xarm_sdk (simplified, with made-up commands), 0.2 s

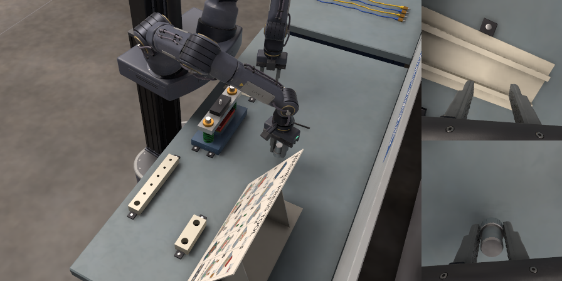R 559 -162 53, 0 0 -100, -100 3 0, 31. L 339 122 72, -1 0 -100, 89 46 -1, 48. Base. Camera 975 -1068 1165, -42 53 -74, 79 61 0
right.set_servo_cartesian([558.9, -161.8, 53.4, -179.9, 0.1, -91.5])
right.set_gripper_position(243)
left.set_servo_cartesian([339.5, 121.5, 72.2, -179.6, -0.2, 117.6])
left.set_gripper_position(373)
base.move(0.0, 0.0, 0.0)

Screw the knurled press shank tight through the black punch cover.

right.set_servo_cartesian([514.9, -161.3, 80.7, -180.0, 0.2, -75.5])
right.set_gripper_position(0)
left.set_servo_cartesian([339.3, 121.6, 72.1, -179.6, -0.2, 117.5])
base.move(0.0, -0.1, 0.0)
